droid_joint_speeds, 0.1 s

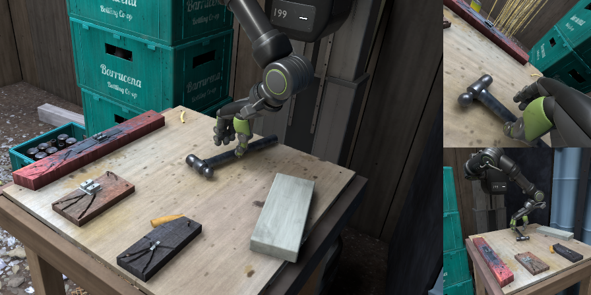R joints 108 -7 49 92 117 85 7, 348 12 37, 0 0 -100, -26 -97 0, 37, tips 16 25 113, 25 81 114, 6 76 114, -11 78 111, -28 77 99. Torso joints 728. Camera 979 399 464, -72 -47 -51, -58 82 7

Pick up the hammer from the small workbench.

[-0.17, -0.08, -0.10, -0.13, -0.07, -0.08, 0.01, 0.54, 0.000, 0.000, 0.000, 0.000, -0.014, 0.000, 0.000, 0.000, 0.000, 0.000, 0.000, 0.000, 0.000, 0.000, 0.000, 0.000]
